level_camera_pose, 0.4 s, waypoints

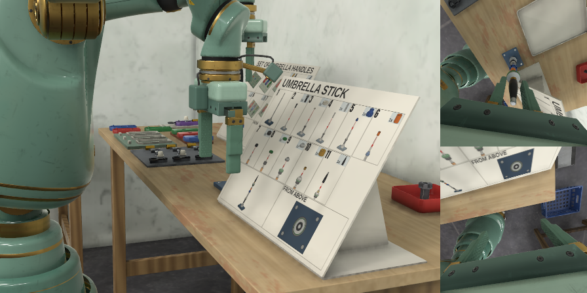R 0 191 879, 0 100 0, 36 0 -93, 110. L 44 92 1269, 1 100 -1, 95 -1 -31, 30. Base. Camera 353, 0 19 98, 100 -1 0
R500548470500600500536500407110 L511523567501600499595499469030 B500500500

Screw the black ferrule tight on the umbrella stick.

L511523567500600500583500555030
